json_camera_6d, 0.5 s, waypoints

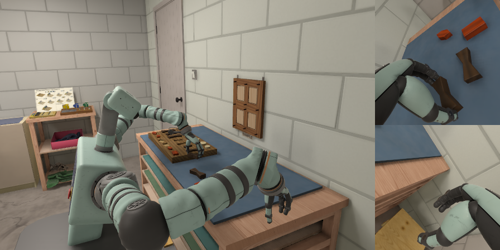R 245 246 657, 5 97 23, 78 -18 59, 50, tips 13 8 104, 17 70 106, 4 71 105. L 34 152 1245, 3 97 26, -83 -12 54, 54, tips 12 -6 104, 18 -72 105, 4 -73 105. Base. Camera 568, -3 -96 -27
{"right": {"position": [0.245, 0.246, 0.657], "rotation": [-0.619, -0.154, 0.770, 0.784, -0.178, 0.594], "gripper": 0.050, "thumb": [0.013, 0.008, 0.104], "index": [0.017, 0.070, 0.106], "middle": [0.004, 0.071, 0.105]}, "left": {"position": [0.034, 0.152, 1.245], "rotation": [-0.550, 0.234, -0.802, -0.835, -0.116, 0.538], "gripper": 0.054, "thumb": [0.012, -0.006, 0.104], "index": [0.018, -0.072, 0.105], "middle": [0.004, -0.073, 0.105]}, "base": [0.000, 0.000, 0.000]}

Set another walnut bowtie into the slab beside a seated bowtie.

{"right": {"position": [0.245, 0.246, 0.657], "rotation": [-0.618, -0.152, 0.771, 0.785, -0.178, 0.594], "gripper": 0.050, "thumb": [0.013, 0.008, 0.104], "index": [0.018, 0.071, 0.106], "middle": [0.004, 0.071, 0.105]}, "left": {"position": [0.000, 0.120, 1.365], "rotation": [-0.302, 0.259, -0.918, -0.953, -0.050, 0.299], "gripper": 0.039, "thumb": [0.014, -0.024, 0.103], "index": [0.018, -0.059, 0.104], "middle": [0.004, -0.068, 0.104]}, "base": [0.000, 0.000, 0.000]}
